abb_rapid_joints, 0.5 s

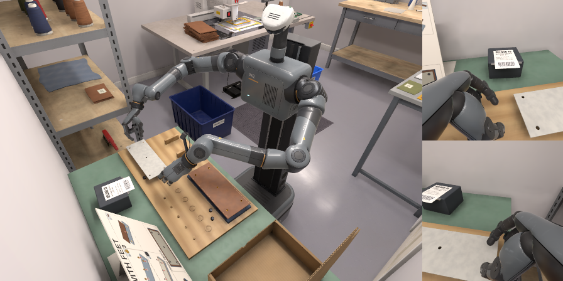R joints 25 73 -27 99 75 -47 51, 642 -340 86, 6 53 -85, 96 -25 -9, 17, tips 17 23 123, 26 70 124, 6 44 73, -13 40 65. L joints 53 35 -52 92 44 -57 77, 673 -25 88, -5 -54 -84, -99 -5 9, 18, tips 17 -23 123, 26 -70 125, 6 -44 75, -13 -40 67. Torso joints 634. Base. Camera 997 610 884, -50 -56 -66, -74 67 -1
T_ROB_R: MoveAbsJ [25.1,72.5,-26.7,99.4,75.1,-47.3,50.7], vmax, fine, tool0;
T_ROB_R: g_MoveTo 17.1;
T_ROB_R: Set_thumb [16.8,23.4,123.4];
T_ROB_R: Set_index [25.7,70.2,124.3];
T_ROB_R: Set_middle [5.6,43.6,73.4];
T_ROB_R: Set_ring [-13.1,40.3,65.3];
T_ROB_L: MoveAbsJ [53.0,34.5,-52.3,91.9,44.4,-57.2,77.2], vmax, fine, tool0;
T_ROB_L: g_MoveTo 17.6;
T_ROB_L: Set_thumb [16.7,-22.7,123.1];
T_ROB_L: Set_index [25.6,-70.1,124.6];
T_ROB_L: Set_middle [5.6,-43.7,75.2];
T_ROB_L: Set_ring [-13.1,-40.1,66.8];
Set_torso [633.6];
Set_base [0.0,0.0,0.0];

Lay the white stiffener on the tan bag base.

T_ROB_R: MoveAbsJ [26.9,70.7,-26.6,91.0,80.0,-47.5,41.6], vmax, fine, tool0;
T_ROB_R: Set_thumb [16.8,23.0,123.4];
T_ROB_R: Set_index [25.6,70.2,124.4];
T_ROB_R: Set_middle [5.6,43.6,73.3];
T_ROB_R: Set_ring [-13.1,40.3,65.2];
T_ROB_L: MoveAbsJ [56.2,27.4,-54.7,83.5,41.8,-55.2,78.4], vmax, fine, tool0;
T_ROB_L: g_MoveTo 17.7;
T_ROB_L: Set_thumb [16.2,-22.5,123.4];
T_ROB_L: Set_middle [5.6,-43.7,75.3];
T_ROB_L: Set_ring [-13.1,-40.1,66.3];
